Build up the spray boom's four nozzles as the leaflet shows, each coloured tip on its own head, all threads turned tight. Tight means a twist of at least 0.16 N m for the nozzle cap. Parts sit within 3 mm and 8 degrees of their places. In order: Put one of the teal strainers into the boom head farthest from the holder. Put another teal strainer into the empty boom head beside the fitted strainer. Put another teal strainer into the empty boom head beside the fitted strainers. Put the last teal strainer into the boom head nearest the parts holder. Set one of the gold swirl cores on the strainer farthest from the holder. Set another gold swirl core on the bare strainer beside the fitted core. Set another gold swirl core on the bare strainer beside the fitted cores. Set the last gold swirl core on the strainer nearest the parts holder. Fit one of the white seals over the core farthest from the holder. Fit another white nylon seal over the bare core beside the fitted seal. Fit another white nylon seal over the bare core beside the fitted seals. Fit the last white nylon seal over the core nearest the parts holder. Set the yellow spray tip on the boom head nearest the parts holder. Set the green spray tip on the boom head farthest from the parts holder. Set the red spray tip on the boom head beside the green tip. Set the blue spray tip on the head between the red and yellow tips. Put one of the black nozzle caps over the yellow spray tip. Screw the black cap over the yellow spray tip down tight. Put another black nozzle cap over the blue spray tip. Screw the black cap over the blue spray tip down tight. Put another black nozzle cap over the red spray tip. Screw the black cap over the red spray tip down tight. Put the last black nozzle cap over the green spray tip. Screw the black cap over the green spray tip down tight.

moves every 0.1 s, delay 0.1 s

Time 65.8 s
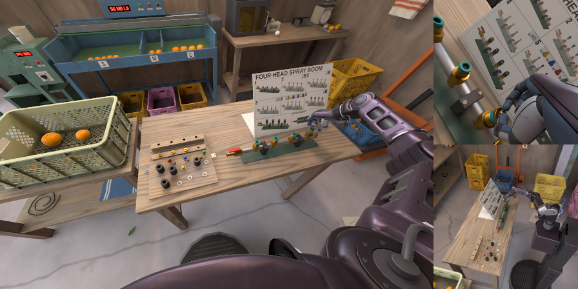C552 R607617368507600499445505584000t515529591i516547592m505537556r491535549l482534545e602562287 E491552

hold
hold
hold
hold
hold
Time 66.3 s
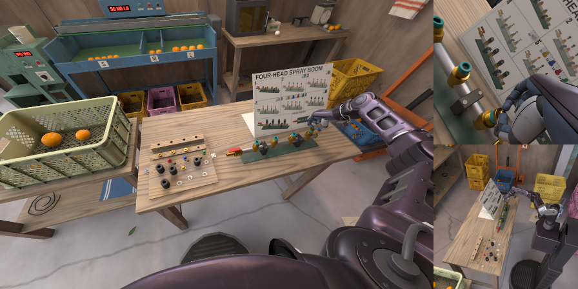C552 R607617368507600499445505584000t515529591i516547592m505537556r491535549l482534545e602562287 E491552

Rt501504498r500500501
R499500500500499500500t500501500i500499500r500500501
Rt500499500i500501500r500500499
R499498499500499500500t500497500i500503500r500500499
R499492499t500495500i500505500
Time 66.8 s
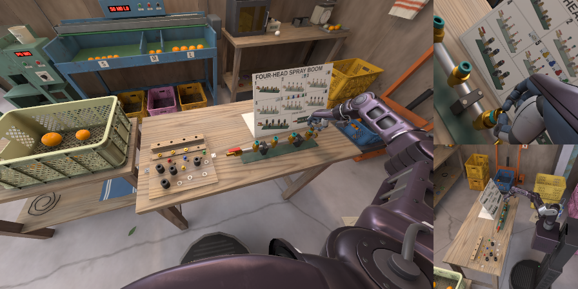C552 R607617368507600499444505583002t515528591i516548592m505537556r491535549l482534545e601562287 E491552

R496486499t500497500i499505500m500500501r500500501l500500501
R484484497500498500500t500499500m500499504r500500502l500499503
R471485496500497500500m500500505r500500503
R457491495500496500500m500500504l500499503e506492491
R448498494500496501500m500500503r500500502
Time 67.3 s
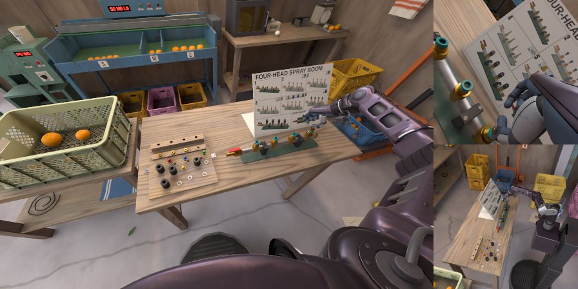C552 R596610366507600499441505581007t515526591i515553592m505537560r491535552l482533548e604559284 E491552

R444501494500496501500
R444503494500496501500r500500502l501500501
R444504494500495501500
R443504494500495501500
R443504494500495501500r500499501l500500501
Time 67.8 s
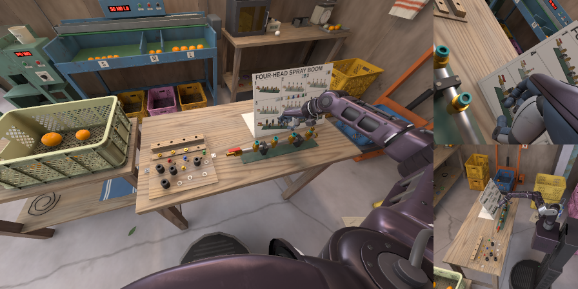C552 R567612363506600500435504576007t515526591i515553592m505537562r492535554l482533550e603560285 E491552

R444504494500495502500
R444504493500495502500e488502517
R444504493500496501500e485502520
R444503494500496501500e483506520
R443504494500495501500
